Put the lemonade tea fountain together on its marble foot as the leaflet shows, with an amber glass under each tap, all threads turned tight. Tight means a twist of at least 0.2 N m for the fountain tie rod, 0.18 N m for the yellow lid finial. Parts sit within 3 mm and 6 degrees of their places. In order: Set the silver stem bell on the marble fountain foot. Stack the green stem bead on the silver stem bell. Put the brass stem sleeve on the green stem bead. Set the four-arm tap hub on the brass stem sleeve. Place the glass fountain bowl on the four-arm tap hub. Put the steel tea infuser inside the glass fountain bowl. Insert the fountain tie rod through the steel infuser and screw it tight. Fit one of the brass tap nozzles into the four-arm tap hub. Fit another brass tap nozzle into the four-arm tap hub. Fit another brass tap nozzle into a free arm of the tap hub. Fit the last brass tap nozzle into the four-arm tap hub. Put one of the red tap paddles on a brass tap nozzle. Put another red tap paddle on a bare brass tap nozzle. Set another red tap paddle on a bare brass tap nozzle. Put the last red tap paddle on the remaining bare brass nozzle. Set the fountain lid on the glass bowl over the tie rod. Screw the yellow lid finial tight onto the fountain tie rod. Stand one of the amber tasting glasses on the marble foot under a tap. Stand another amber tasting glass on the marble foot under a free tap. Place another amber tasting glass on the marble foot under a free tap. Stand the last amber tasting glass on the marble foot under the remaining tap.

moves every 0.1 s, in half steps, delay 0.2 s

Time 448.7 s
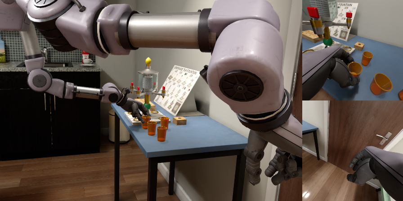C512 R548550353495596526594496534019t514530625i522564625m505563625r489540566l473538560e463492376 L497596583557577470453500412035t515479624i523429625m505430625r489460561l473462556e387545539

L422490520500508500500m500505499r500499497l500499498
L415492536500508500500
L423490556500510500500
L440488574500510500500r500499499l500499498
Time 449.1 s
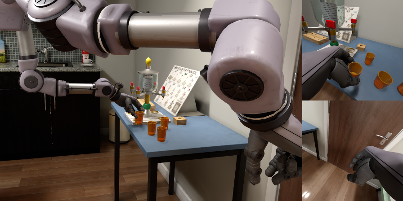C512 R548550353495596526594496534019t514530625i522564625m505563625r489540566l473538560e463492376 L484591586555577467449500414035t515479624i523429625m505430625r488459558l473461553e371546543

L450486587500510500500
L450486596500510500500
L450488600500510500500r500499499l500499499
L451486602500510500500
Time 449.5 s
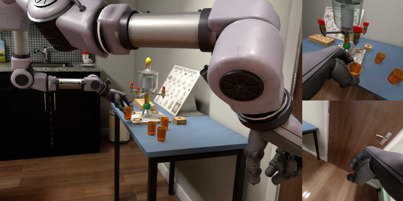C512 R548550353495596526594496534019t514530625i522564625m505563625r489540566l473538560e463492376 L471588602553577464443500418035t515479624i523429625m505430625r488458557l472460551e358541564

L453486601500508500500
L463486603500508500500
L484490600498510501500
L511492594498510501500
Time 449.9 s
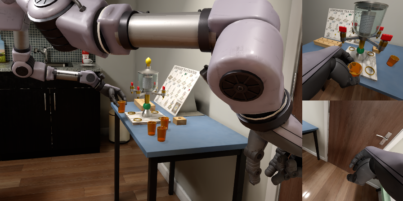C512 R548550353495596526594496534019t514530625i522564625m505563625r489540566l473538560e463492376 L462586620551577460438500421035t515479624i523429625m505430625r488457556l472460551e352533581

L534496582500508500500
L550504557500506500500
L557516525
L555524500501502502500
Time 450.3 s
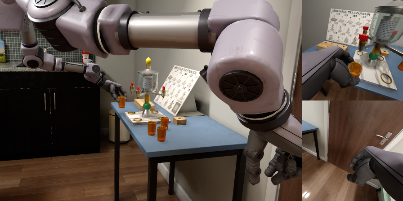C512 R548551353495596526594496534019t514530625i522564625m505563625r489540566l473538560e463492376 L463585640548576457433499426035t515479624i523429625m505430625r488457556l472459551e361525595

L544526485
L531518485
L514508492
hold
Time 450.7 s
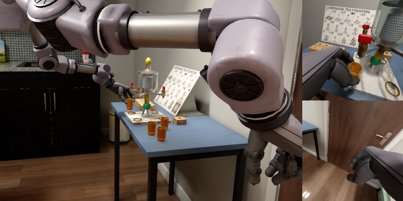C512 R548550353495596526594496533019t514530625i522564625m505563625r489540566l473538560e463492376 L474589642546577455431499427035t515479624i523429625m505430625r488457556l472459551e377527593

L501500502
hold
hold
hold
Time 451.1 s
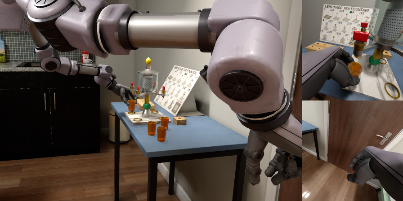C512 R548550353495596526594496534019t514530625i522564625m505563625r489540566l473538560e463492376 L476590641546577456432499427035t515479624i523429625m505430625r488457556l472459551e379528592

hold
L500502500499500498500
L500506500
L498510501496500497500
L498512501
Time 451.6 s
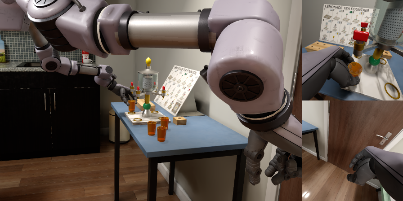C512 R548550353495596526594496534019t514530625i522564625m505563625r489540566l473538560e463492376 L476590641547576456432500427035t515479624i523429625m505430625r488457556l472459551e380528592

L498512501
L500512500
L502512499
L502510499
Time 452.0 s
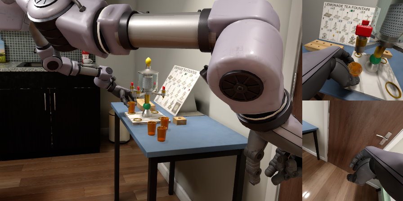C512 R548550353495596526594496534019t514530625i522564625m505563625r489540566l473538560e463492376 L476593641548575454432499427035t515479624i523429625m505430625r488457556l472459551e381528592

hold
hold
Lt501491499i500505499m500504499
Lt500496500i500502500m500502500
L498504501t500501500i500499500m500499500
